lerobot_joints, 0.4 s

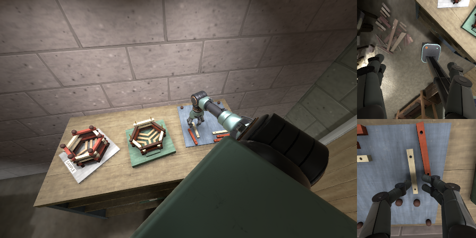R joints 7 41 70 41 -82 -68, 430 -535 941, 0 1 -100, 56 83 1, 21, tips 0 -19 146, 12 18 147, -12 18 147. L joints 5 146 117 -35 73 -75, 379 351 1441, 0 0 -100, 0 -100 0, 126, tips 0 75 145, 12 -74 147, -12 -74 147. Torso joints 925. Base. Head -45 50. Camera 107 -56 1683, 45 -45 -77, -71 -71 0
{"right_j1.pos": 7.4, "right_j2.pos": 41.1, "right_j3.pos": 70.5, "right_j4.pos": 41.5, "right_j5.pos": -82.5, "right_j6.pos": -68.5, "right_grip.pos": 16, "right_thumb_x.pos": 0.0, "right_thumb_y.pos": -19.3, "right_thumb_z.pos": 145.8, "right_index_x.pos": 11.5, "right_index_y.pos": 18.4, "right_index_z.pos": 147.2, "right_middle_x.pos": -11.5, "right_middle_y.pos": 18.4, "right_middle_z.pos": 146.8, "left_j1.pos": 5.5, "left_j2.pos": 146.1, "left_j3.pos": 116.6, "left_j4.pos": -35.4, "left_j5.pos": 73.5, "left_j6.pos": -74.9, "left_grip.pos": 100, "left_thumb_x.pos": 0.0, "left_thumb_y.pos": 75.1, "left_thumb_z.pos": 145.4, "left_index_x.pos": 11.5, "left_index_y.pos": -74.1, "left_index_z.pos": 146.5, "left_middle_x.pos": -11.5, "left_middle_y.pos": -74.1, "left_middle_z.pos": 146.5, "t1.pos": 925.5, "forward.pos": 0.0, "left.pos": 0.0, "turn_left.pos": 0.0, "pan.pos": -44.9, "tilt.pos": 50.1}

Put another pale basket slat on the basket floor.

{"right_j1.pos": 6.7, "right_j2.pos": 40.5, "right_j3.pos": 68.3, "right_j4.pos": 40.8, "right_j5.pos": -80.0, "right_j6.pos": -71.3, "right_grip.pos": 16, "right_thumb_x.pos": 0.0, "right_thumb_y.pos": -18.8, "right_thumb_z.pos": 145.7, "right_index_x.pos": 11.5, "right_index_y.pos": 18.5, "right_index_z.pos": 147.2, "right_middle_x.pos": -11.5, "right_middle_y.pos": 18.7, "right_middle_z.pos": 146.8, "left_j1.pos": 5.5, "left_j2.pos": 146.1, "left_j3.pos": 116.6, "left_j4.pos": -35.4, "left_j5.pos": 73.5, "left_j6.pos": -74.9, "left_grip.pos": 100, "left_thumb_x.pos": 0.0, "left_thumb_y.pos": 75.1, "left_thumb_z.pos": 145.4, "left_index_x.pos": 11.5, "left_index_y.pos": -74.1, "left_index_z.pos": 146.5, "left_middle_x.pos": -11.5, "left_middle_y.pos": -74.1, "left_middle_z.pos": 146.5, "t1.pos": 925.5, "forward.pos": 0.2, "left.pos": 0.1, "turn_left.pos": 0.0, "pan.pos": -44.8, "tilt.pos": 50.0}
